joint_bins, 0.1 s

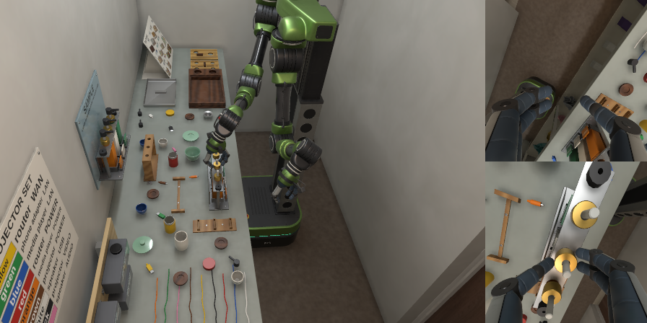R joints -68 45 56 -25 -74 -136, 369 397 163, -5 -3 -100, -90 -43 6, 32, tips 0 -26 144, 12 22 146, -12 23 146. L joints 94 14 118 40 -110 133, 118 657 218, 0 0 -100, 91 42 0, 42, tips 0 30 146, 12 -29 146, -12 -29 147. Torso joints 705. Base. Camera 455 1545 1288, -13 -71 -69, -99 11 7

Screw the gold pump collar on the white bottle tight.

128 128 129 133 129 118 55 128 129 128 128 127 128 128 128 128 128 128 128 128 128 128 84 128 128 128 128 128 128 128 128 128 128 128 128 128
